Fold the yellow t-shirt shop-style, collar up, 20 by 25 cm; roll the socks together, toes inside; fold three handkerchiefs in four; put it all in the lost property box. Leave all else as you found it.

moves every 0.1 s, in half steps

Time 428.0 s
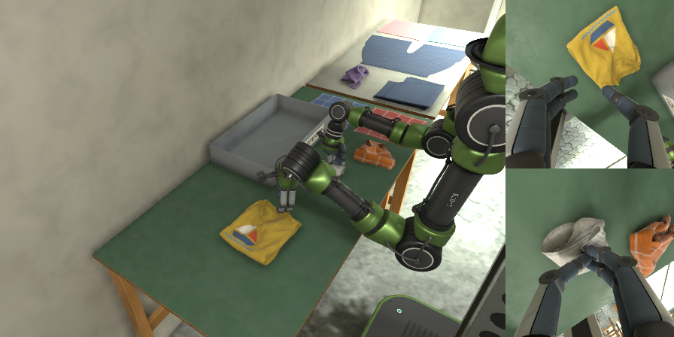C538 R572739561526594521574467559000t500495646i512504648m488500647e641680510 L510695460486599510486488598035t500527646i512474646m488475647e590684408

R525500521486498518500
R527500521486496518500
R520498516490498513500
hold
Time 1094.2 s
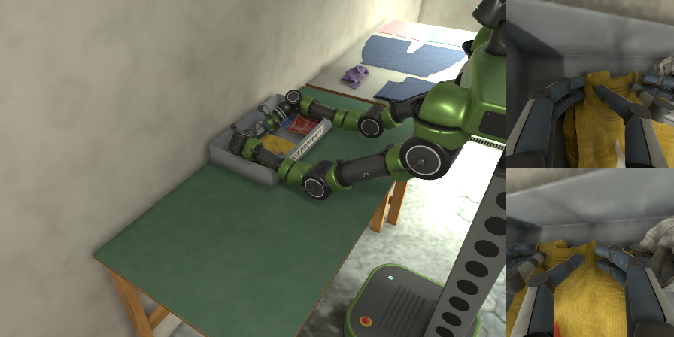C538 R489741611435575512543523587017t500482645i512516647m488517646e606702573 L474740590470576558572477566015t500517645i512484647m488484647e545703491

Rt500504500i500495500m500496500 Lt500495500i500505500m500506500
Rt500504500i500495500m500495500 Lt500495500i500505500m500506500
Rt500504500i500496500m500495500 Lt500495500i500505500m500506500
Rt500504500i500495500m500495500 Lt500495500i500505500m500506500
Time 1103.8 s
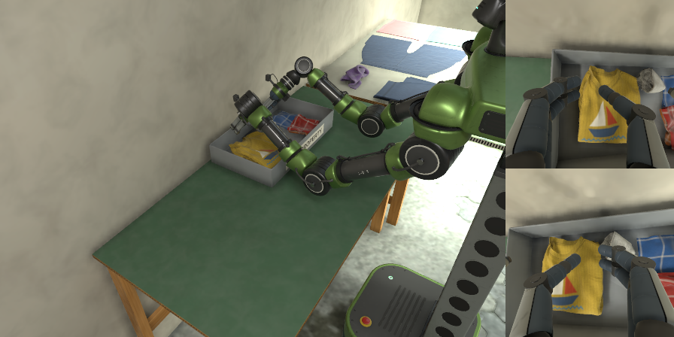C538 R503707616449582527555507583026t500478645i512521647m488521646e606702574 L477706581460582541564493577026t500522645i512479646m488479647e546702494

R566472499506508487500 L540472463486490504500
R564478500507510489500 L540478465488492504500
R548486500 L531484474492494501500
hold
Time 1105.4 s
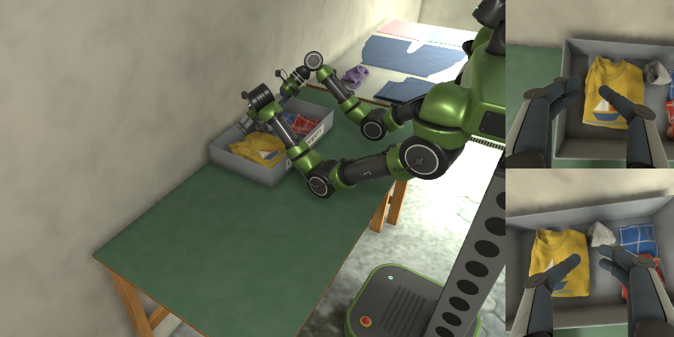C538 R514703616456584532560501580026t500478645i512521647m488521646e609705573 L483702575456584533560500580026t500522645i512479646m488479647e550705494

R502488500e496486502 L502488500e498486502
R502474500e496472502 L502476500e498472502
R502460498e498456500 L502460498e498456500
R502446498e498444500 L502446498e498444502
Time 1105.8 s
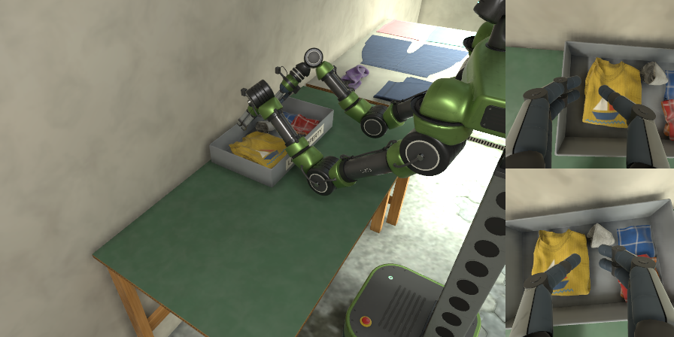C538 R514698616456584532560501580026t500478645i512521647m488521646e609702573 L483698575456584533560500580026t500522645i512479646m488479647e549702495

R502434498e494436503 L502434498e496436502
R502428498e493434505 L502428498e495434505
R502432500e495436505 L502432498e495436505
R502438500e496438502 L502438498e496438502
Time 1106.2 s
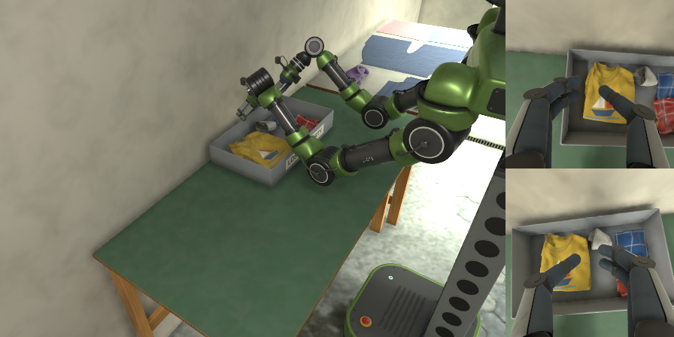C538 R514688616456584532560501580026t500478645i512521647m488521646e608692573 L483687575456584533560500580026t500522645i512479646m488479647e549692495

R502438500e496438502 L502438498e496438502
R502442498e498440500 L502442498e498440502
R502442498e498440500 L502442498e498440502
R502444498e498440500 L502444498e498440502
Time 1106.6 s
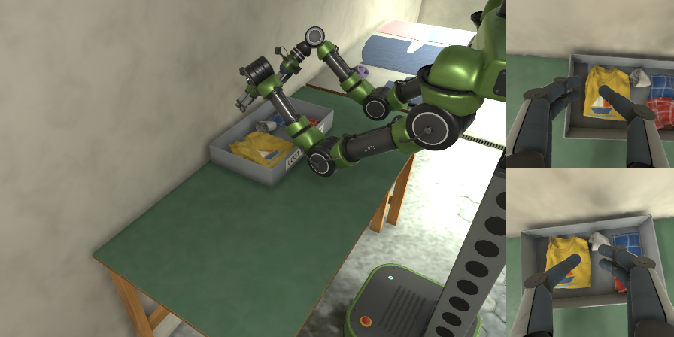C538 R514678616456584532560501580026t500478645i512521647m488521646e608683573 L483678575456584533560500580026t500522645i512479646m488479647e549682495

R502440498e496438502 L502440500e498438502
R502442498e498440502 L502442500e498438502
R502440498e498440502 L502440500e498438502
R502440498e498440502 L502440498e498438502
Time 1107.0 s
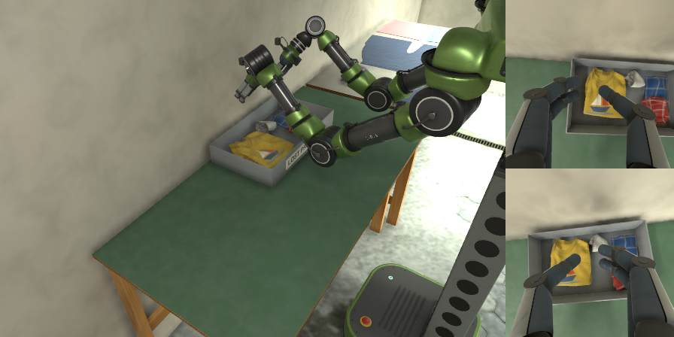C538 R514669616456584532560501580026t500478645i512521647m488521646e608673573 L483669575456584533560500580026t500522645i512479646m488479647e549673495

R502440500e498440502 L502440498e498440502
R504442499e498440502 L502442498e498440502
R504448499e500442500 L502448498e500442500
R502458498e502448498 L502458498e502448498
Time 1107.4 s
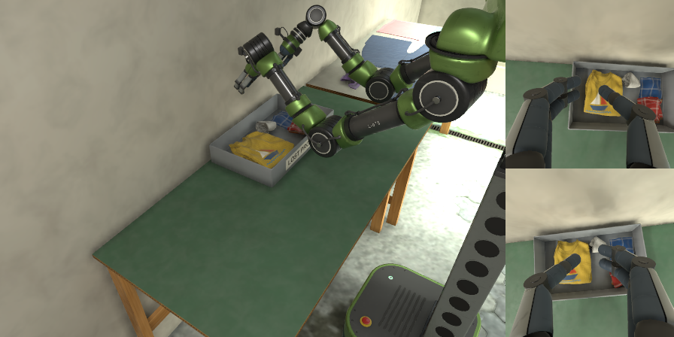C538 R514660616456584532560501580026t500478645i512521647m488521646e609664573 L483660575456584533560500580026t500522645i512479646m488479647e549664495

R502472498 L504472498
hold
hold
hold
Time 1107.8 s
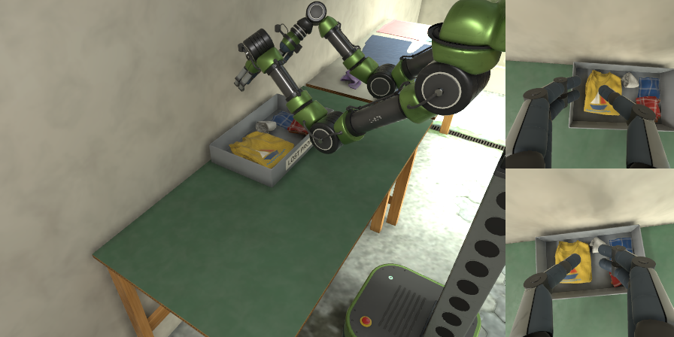C538 R514658616456584532560501580026t500478645i512521647m488521646e609660573 L483658575456584533560500580026t500522645i512479646m488479647e550660494

R516502496t500495500i500505500m500505500 L506502487t500505500i500496500m500496500
R529508494t500487500i500513500m500513500 L513510472t500513500i500487500m500488500
R543514490t500479500i500521500m500521500 L519516459t500521500i500479500m500480500
R545516490t500475500i500526500m500526500 L520516455t500525500i500474500m500474500
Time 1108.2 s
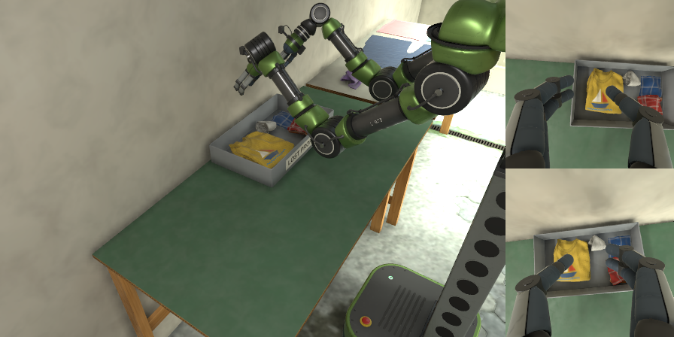C538 R518660615456584532560501580055t500463646i512535647m488535647e611663572 L485660571456584533560500580055t500537646i512465647m488465647e551663492

R547518490t500473500i500528500m500528500 L520516455t500527500i500472500m500472500
R545518492t500475500i500526500m500525500 L519518457t500525500i500474500m500474500
R545518492500500498500t500474499i500526499m500522500 L519518457t500526499i500478500m500473499
R545518492i500518499 L519518457m500482499
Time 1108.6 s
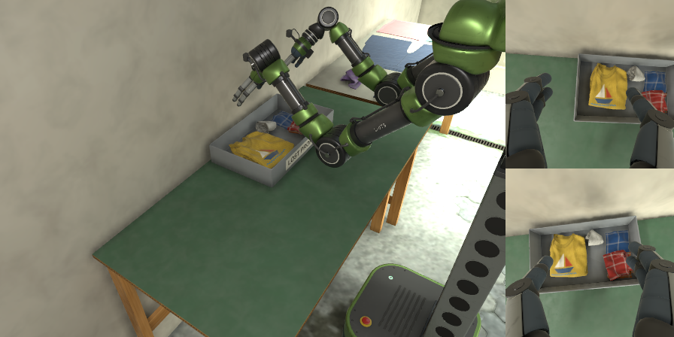C538 R525663614456584532560500580118t500431646i512568647m488566647e616668571 L488663564456584533560500580119t500569646i512434647m488432647e554668488

R545516490m500512499 L521518457i500489499
R545518490t500497500 L521518457t500504500
R545516490 L521518457
R545518492 L520516455
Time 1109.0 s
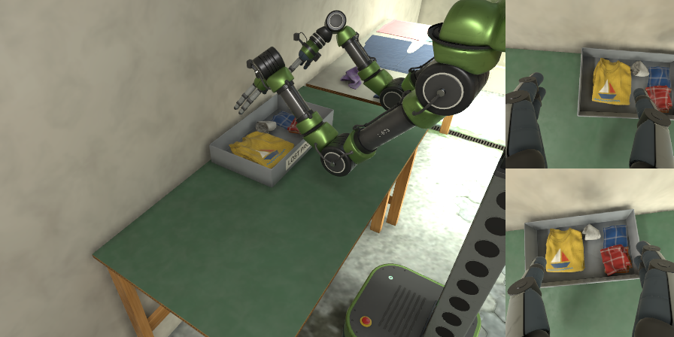C538 R532666613456584532560500580126t500425645i512574646m488574646e621672569 L491666558456584533560500580126t500576645i512426646m488426646e557672483

R545518492 L518518455
R545518492 L519518457
R545518490 L519518457
R545516490 L521518457
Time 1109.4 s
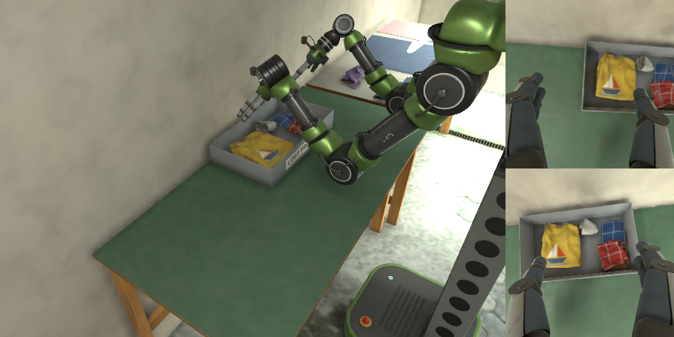C538 R538668612456584532560500580126t500425645i512574646m488575646e627676566 L493668552456584533560500580126t500576645i512426646m488426646e560676478

R545518490 L520518455
R545518492 L521518457
R545518492 L521518457
R545518492 L519518457
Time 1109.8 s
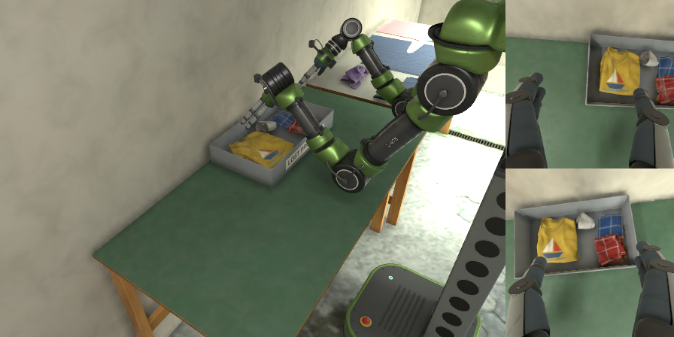C538 R546672610456584532560500580126t500425645i512574646m488575646e632680564 L497672544456584533560500580126t500576645i512426646m488426646e564680473

R545516492 L519518457
R545518490 L519516457
R545518490 L521518457
R545518490 L520518455
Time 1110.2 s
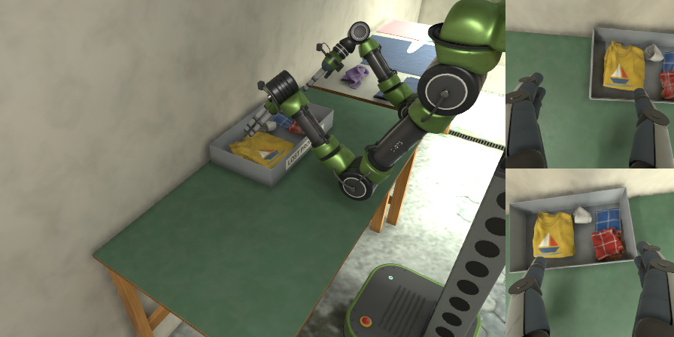C538 R553675609456584532560500580126t500425645i512574646m488575646e638683561 L499675537456584533560500580126t500576645i512426646m488426646e568683468

R545518492 L520518455
R545518492 L521518457
R545518492 L519518457
R543516490 L519518459
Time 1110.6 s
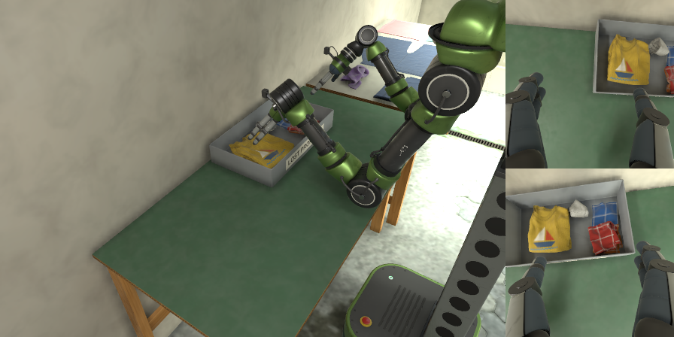C538 R561678608456584532560500580126t500425645i512574646m488575646e643686558 L502678530456584533560500580126t500576645i512426646m488426646e573686464

R531512494 L512512470
L508506483
hold
hold
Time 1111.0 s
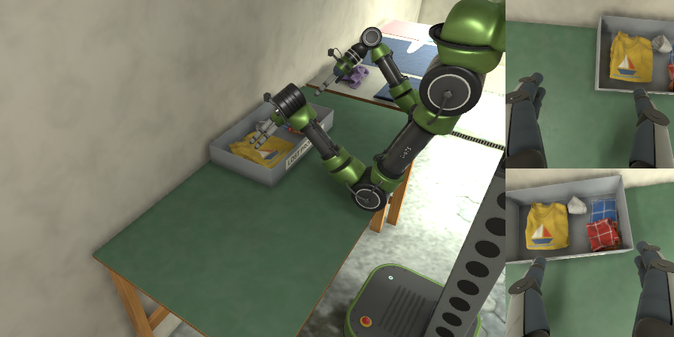C538 R564680607456584532560500580126t500425645i512574646m488575646e646687556 L503679527456584533560500580126t500576645i512426646m488426646e575687461

hold
R502498498
R504498498502500500500
hold
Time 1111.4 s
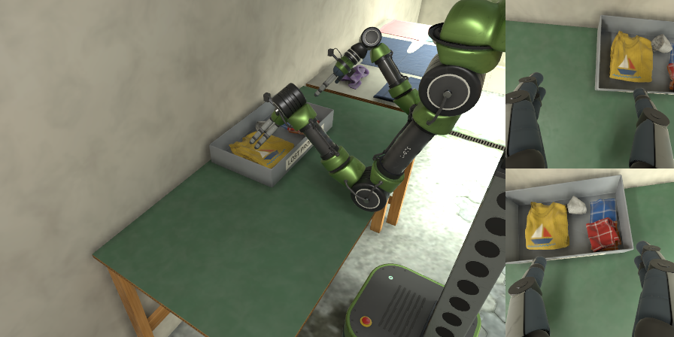C538 R564680607457584533560500580126t500425645i512574646m488575646e646687556 L503680527456584533560500580126t500576645i512426646m488426646e575687461

hold
hold
hold
hold
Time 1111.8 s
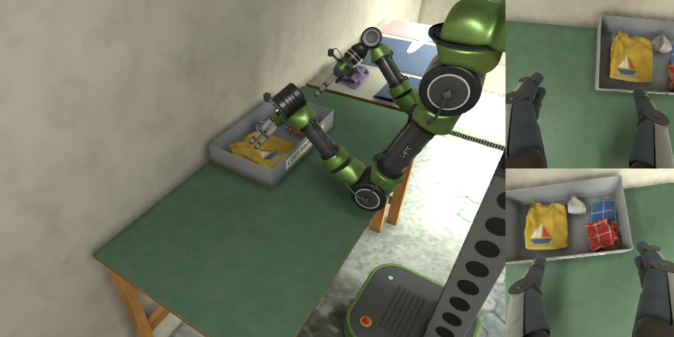C538 R564680607457584533560499580126t500425645i512574646m488575646e646687556 L503680527456584533560500580126t500576645i512426646m488426646e575687461

hold
hold
hold
hold
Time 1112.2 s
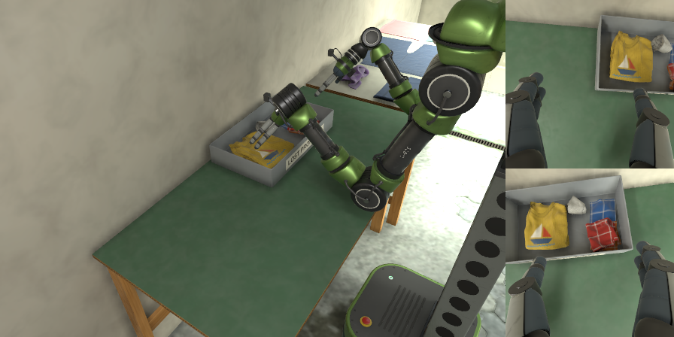C538 R564680607457584533560499580126t500425645i512574646m488575646e646687556 L503680527456584533560500580126t500576645i512426646m488426646e575687461

done
